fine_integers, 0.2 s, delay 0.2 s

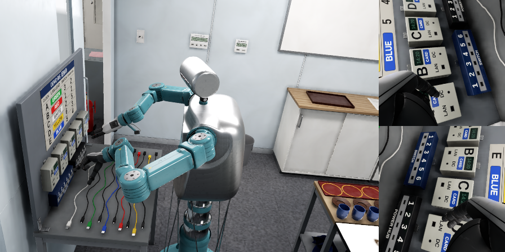R 537 -184 231, 52 -53 -67, 72 70 0, 96, tips 15 -12 123, 21 106 124, 4 104 125. L 536 190 231, 52 53 -67, -72 69 0, 72, tips 15 12 123, 15 -105 124, 6 -44 75. Base. Camera 155 1372 1138, -4 -89 -46, -99 -1 10
53673,-18372,23083,9111,21519,-4036,9600,1512,-1204,12307,2096,10570,12421,409,10404,12534,53640,18970,23105,-9161,21556,4025,7176,1523,1223,12301,1509,-10542,12367,589,-4364,7460,0,0,0

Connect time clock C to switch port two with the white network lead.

53672,-18368,23082,9109,21519,-4037,7154,1500,-1198,12309,1493,10572,12414,573,4318,7480,53639,18970,23106,-9160,21556,4026,7200,1513,1196,12310,1495,-10568,12416,624,-4360,7467,-19,-8,-1
